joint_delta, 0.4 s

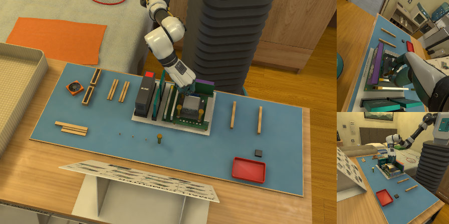R joints 11 30 104 56 -85 -39, 455 -290 98, 0 0 -100, 63 77 0, 9, tips 13 35 124, 24 59 125, 5 58 125, -11 43 56, -22 41 51. Torso joints 454. Base. Camera 1210 -505 1113, -54 12 -83, 15 99 5

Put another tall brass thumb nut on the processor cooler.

R428355594079554928491t504514495i498493498m500495498r500500499l500500500 B500500500
